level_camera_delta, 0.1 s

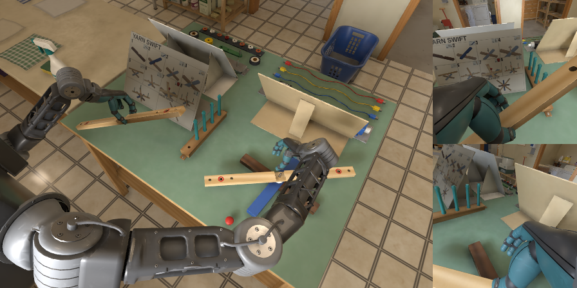R 217 818 503, -34 94 -4, 6 7 100, 50, tips 15 14 124, 24 79 126, 6 79 125, -10 40 66. L -319 740 637, 32 89 -32, -40 -18 -90, 30, tips 15 -24 124, 23 -69 125, 6 -69 125, -10 -42 56. Base. Camera 1751, 0 82 57, 100 0 0

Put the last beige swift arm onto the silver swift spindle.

R443483524492515522499t500500500i500500500m500500500r500500499 L514462517481488485485t503466487i498519494m500516493r500500500 B500500500
